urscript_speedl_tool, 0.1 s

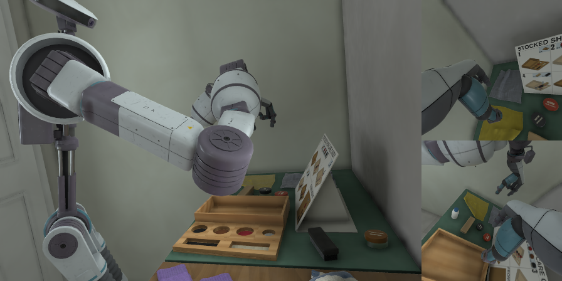R 114 154 1087, -1 100 0, 41 0 91, 51, tips 22 7 153, 21 103 154, 8 54 93. L 232 160 1347, 0 100 0, -96 0 -29, 51, tips 22 -7 153, 21 -103 154, 8 -55 93. Base. Camera 475, -2 15 99, 99 13 0

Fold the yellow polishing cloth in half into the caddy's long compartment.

speedl(in_tool([0.009, 0.196, 0.107, 0.00, -0.04, -0.06]), a=5) # right
rq_move(170) # right
set_thumb([0.000, -0.014, 0.000]) # right
set_index([0.000, 0.000, 0.000]) # right
set_middle([0.000, 0.000, 0.000]) # right
speedl(in_tool([-0.120, -0.040, 0.108, -0.01, -0.03, 0.20]), a=5) # left
rq_move(170) # left
set_thumb([0.000, 0.015, 0.000]) # left
set_index([0.000, 0.000, 0.000]) # left
set_middle([0.000, 0.000, 0.000]) # left
set_base([0.000, 0.000, 0.00])
